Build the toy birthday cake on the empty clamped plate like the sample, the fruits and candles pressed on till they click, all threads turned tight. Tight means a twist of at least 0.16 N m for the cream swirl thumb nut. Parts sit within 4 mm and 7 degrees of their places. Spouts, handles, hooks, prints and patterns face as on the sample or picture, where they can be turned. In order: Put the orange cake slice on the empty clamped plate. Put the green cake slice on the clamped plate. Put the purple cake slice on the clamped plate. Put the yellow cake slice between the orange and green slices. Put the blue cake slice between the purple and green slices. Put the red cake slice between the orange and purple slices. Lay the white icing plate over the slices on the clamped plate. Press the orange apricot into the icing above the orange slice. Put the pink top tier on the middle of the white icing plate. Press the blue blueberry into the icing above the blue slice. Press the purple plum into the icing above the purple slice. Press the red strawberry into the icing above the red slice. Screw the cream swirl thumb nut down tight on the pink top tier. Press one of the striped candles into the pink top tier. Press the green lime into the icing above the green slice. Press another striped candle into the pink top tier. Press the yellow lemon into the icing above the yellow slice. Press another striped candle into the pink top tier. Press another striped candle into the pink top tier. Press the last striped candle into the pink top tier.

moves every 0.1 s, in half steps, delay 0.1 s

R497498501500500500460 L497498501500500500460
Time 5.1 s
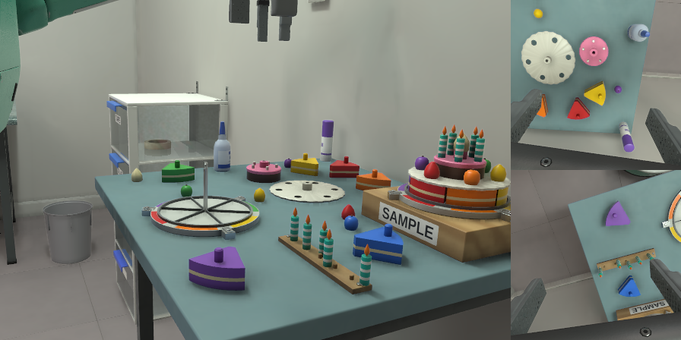C513 R501489372500600499467500595110e453458296 L510491509500600500467500594110e435449564

R501502510500500500460 L491506499500506500460
R508506521500502500460e521490515 L480516497500518500460
R521516546500502500460e536474529 L461538495500536500460
R534530573500504500469 L441558489500556500460
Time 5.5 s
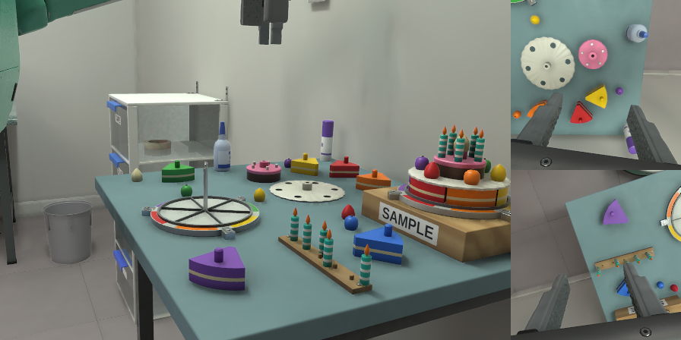C513 R502490375500600500468500595046e455457297 L507494508500600500475500597058e434450565

R543540593 L429576486500572500479
R548544601501504498500e574454577 L422582485500580500500e478546536
R550544604501506498500e580470583 L419584482499582502500e479544534
R550544604501506498500 L417584479499582502500e482548529
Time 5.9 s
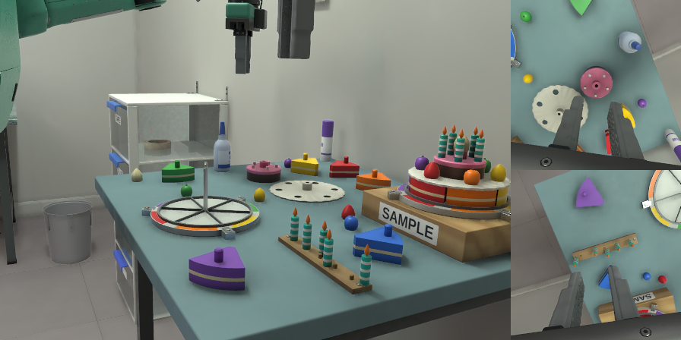C513 R512499394500600499471501596026e467448309 L492510505500600500527500596026e430458572

R550546604501506498500 L418584480499582502500e480548528
R552546606501506498500 L419586482500582500500
R552544606501506498500 L421586484500580500500
R552544606501506498500e562498609 L423588483500576500500
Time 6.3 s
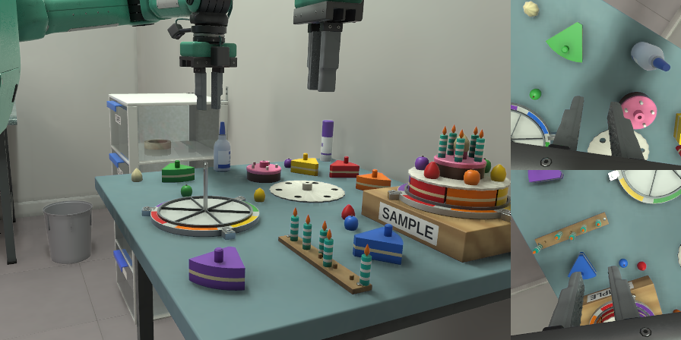C513 R524509416500600499475501597026e483443329 L476528501500600500577500564026e426468578

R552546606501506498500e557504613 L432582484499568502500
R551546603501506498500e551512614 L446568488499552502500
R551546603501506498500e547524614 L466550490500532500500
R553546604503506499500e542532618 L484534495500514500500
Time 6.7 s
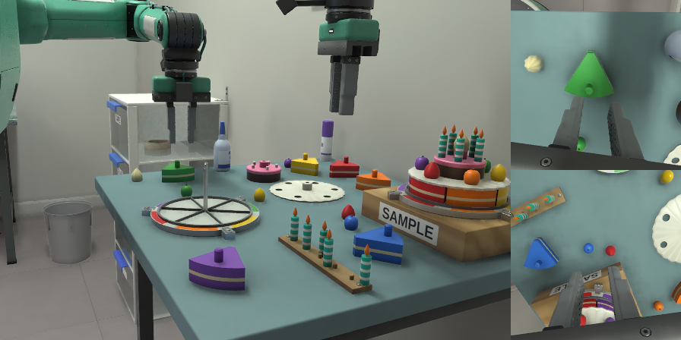C513 R535519437500600499479501598026e495444352 L463544498500600500597500525026e424477581

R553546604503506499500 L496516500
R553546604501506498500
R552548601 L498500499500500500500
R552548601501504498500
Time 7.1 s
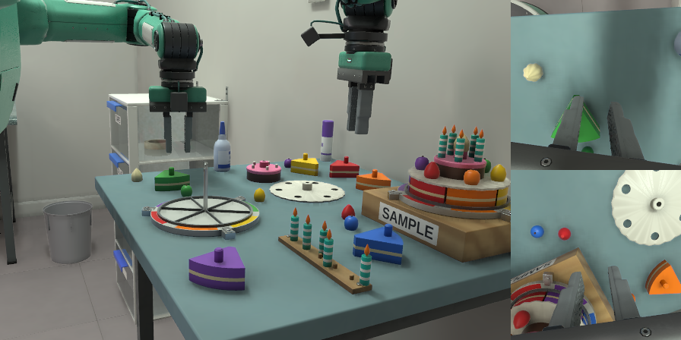C513 R546529459499600499483501599026e502451376 L462548498500600500598500522026e424480581

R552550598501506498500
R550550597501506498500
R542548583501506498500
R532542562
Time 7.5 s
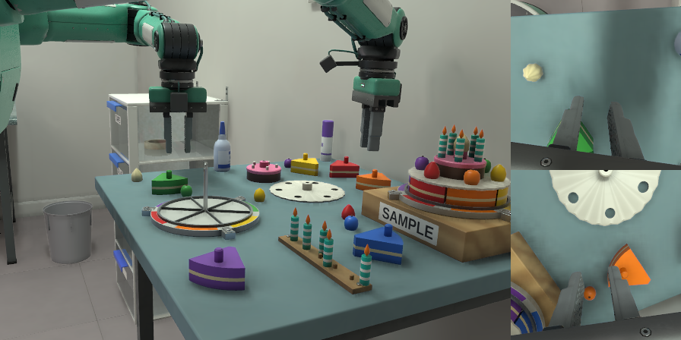C513 R557540480499600499486501599026e504465402 L462548498500600500598500522026e424480581

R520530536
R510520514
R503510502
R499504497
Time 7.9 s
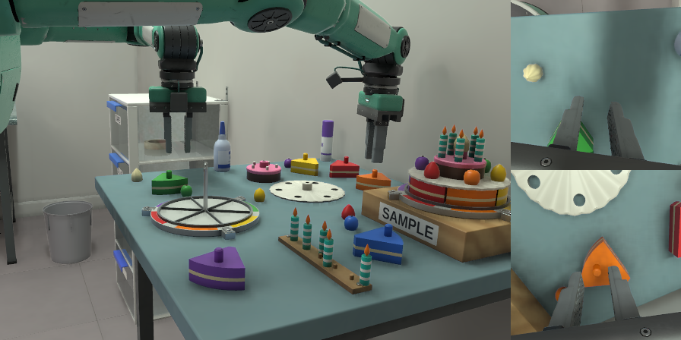C513 R561547487500600500487500599026e501475417 L462548498500600500598500522026e424480581

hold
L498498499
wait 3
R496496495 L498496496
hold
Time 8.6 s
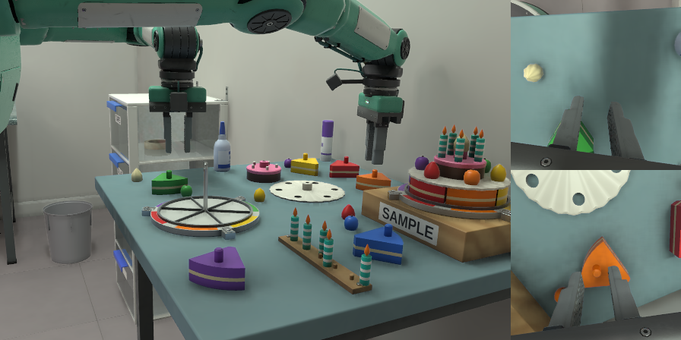C513 R561547487500600500487500599026e500475417 L462548498500600500598500522026e424480581

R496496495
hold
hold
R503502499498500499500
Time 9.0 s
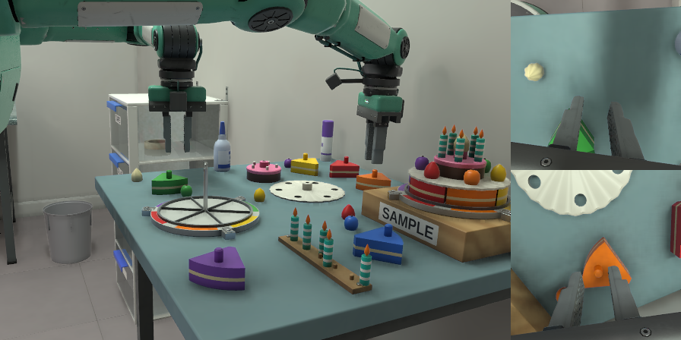C513 R561547487500600500487500599026e501475416 L462548497500600500598500522026e424480581

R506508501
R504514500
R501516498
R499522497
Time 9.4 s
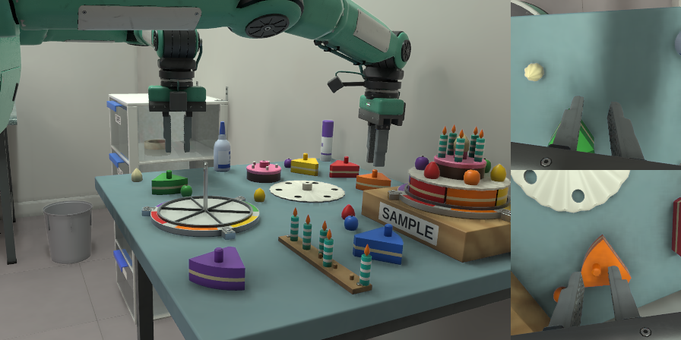C513 R562549487500600499488501599026e500477419 L462548497500600500598500522026e424480581

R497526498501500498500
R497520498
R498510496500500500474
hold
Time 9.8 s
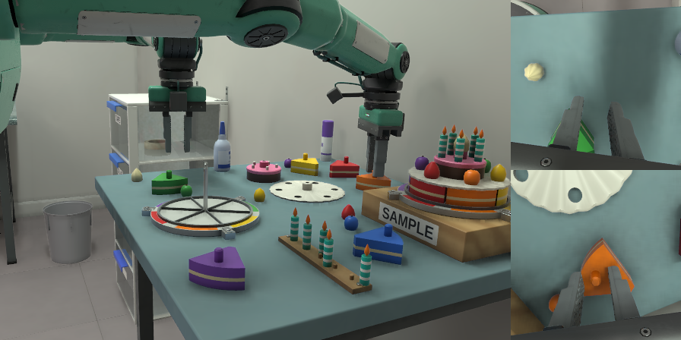C513 R562554487501600499488501599026e500480419 L462548497500600500598500522026e424480581

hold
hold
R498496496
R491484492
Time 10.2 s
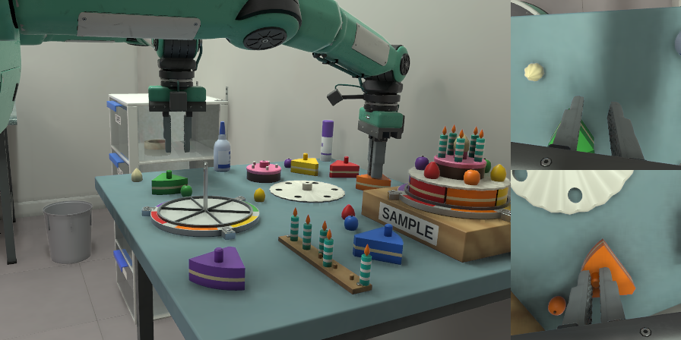C513 R562554487500600499487501599008e500481420 L462548497500600500598500522026e424480581

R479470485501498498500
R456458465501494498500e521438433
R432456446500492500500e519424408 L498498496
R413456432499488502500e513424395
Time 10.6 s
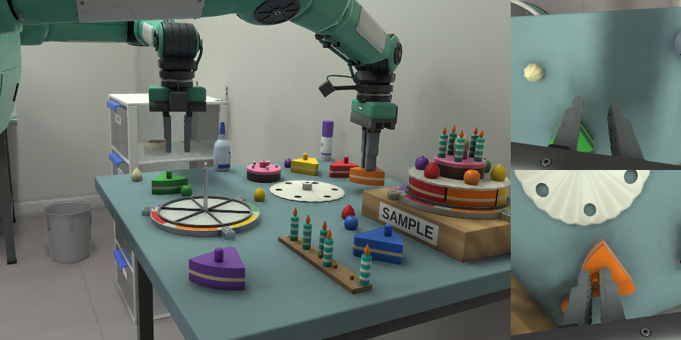C513 R556549483502600499485501599008e502473411 L462548498500600500598500522026e424480581

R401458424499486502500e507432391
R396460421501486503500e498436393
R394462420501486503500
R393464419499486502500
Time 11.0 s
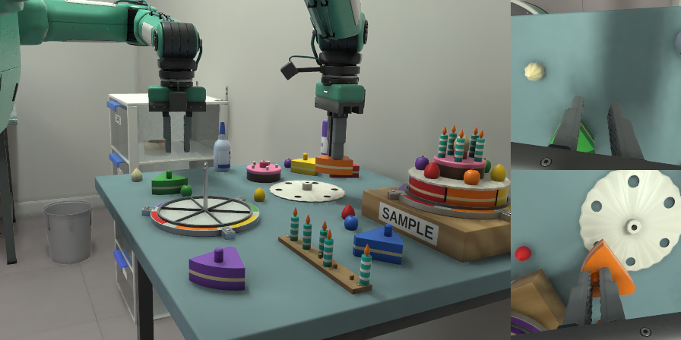C513 R536541467502600499475501597008e504456388 L462548497500600500598500522026e424480581

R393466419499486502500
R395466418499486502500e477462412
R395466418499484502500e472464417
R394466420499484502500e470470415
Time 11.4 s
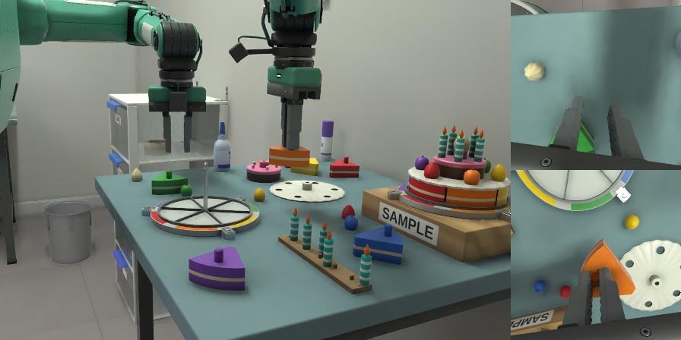C513 R514534451502600499466501594008e500446367 L462548497500600500598500522026e424480581

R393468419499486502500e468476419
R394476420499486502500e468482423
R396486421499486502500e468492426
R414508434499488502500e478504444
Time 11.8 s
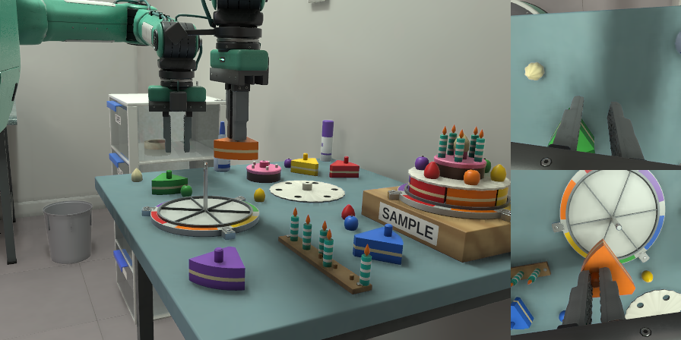C513 R492529434501600500456501590008e492440349 L462548497500600500598500522026e424480581

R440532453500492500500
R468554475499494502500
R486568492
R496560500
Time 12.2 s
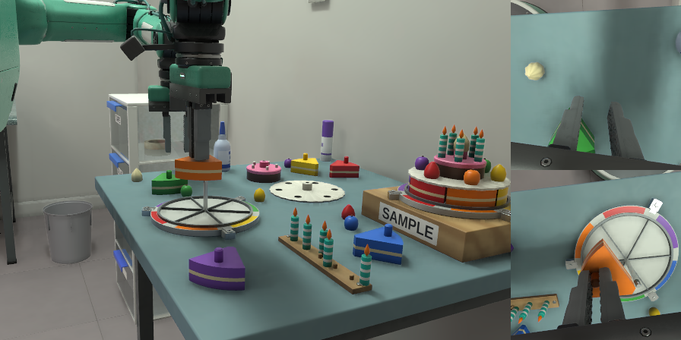C513 R481537426500600499451501587008e490443341 L462548497500600500598500522026e424480581

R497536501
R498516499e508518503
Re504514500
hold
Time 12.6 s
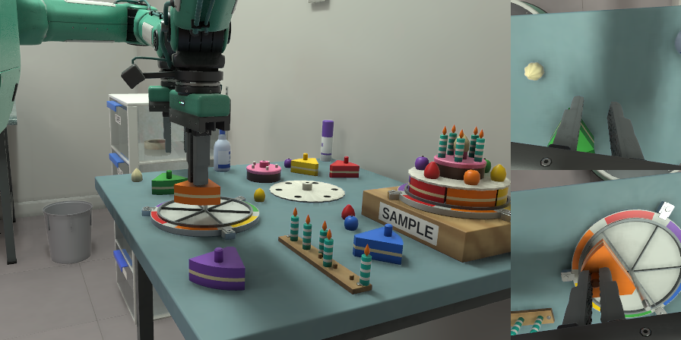C513 R481544426500600499450501587008e493448344 L462548497500600500598500522026e424480581

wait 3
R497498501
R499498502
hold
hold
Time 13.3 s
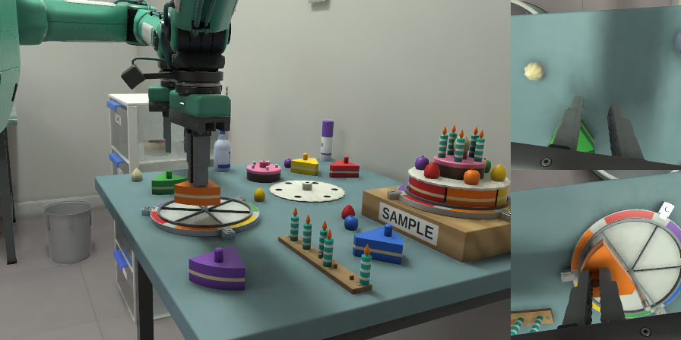C513 R481544426500600499450501587008e494449344 L462548497500600500598500522026e424480581

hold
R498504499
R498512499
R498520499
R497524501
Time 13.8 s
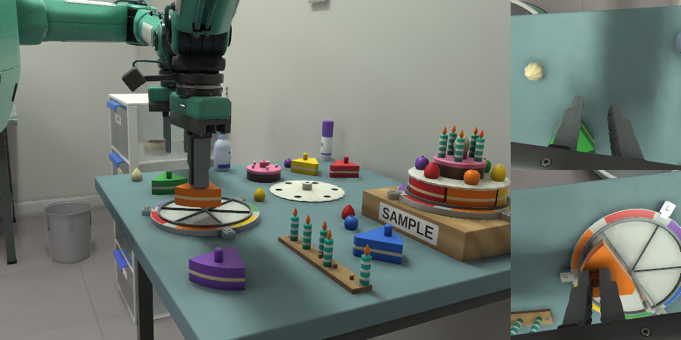C513 R481545426500600499450501587008e494450344 L462548497500600500598500522026e424480581

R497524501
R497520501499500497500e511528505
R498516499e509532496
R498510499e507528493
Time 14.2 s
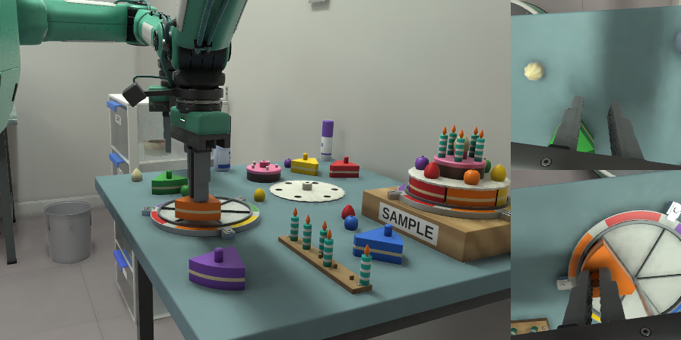C513 R481551426501600499450501587008e496454345 L462548497500600500598500522026e424480581

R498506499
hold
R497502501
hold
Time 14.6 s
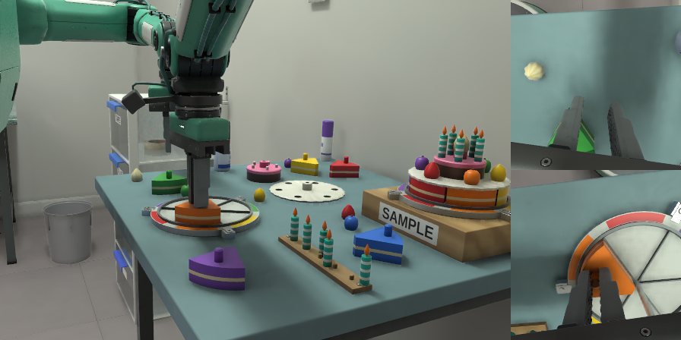C513 R481552426501600499450502587008e497457344 L462548497500600500598500522026e424480581

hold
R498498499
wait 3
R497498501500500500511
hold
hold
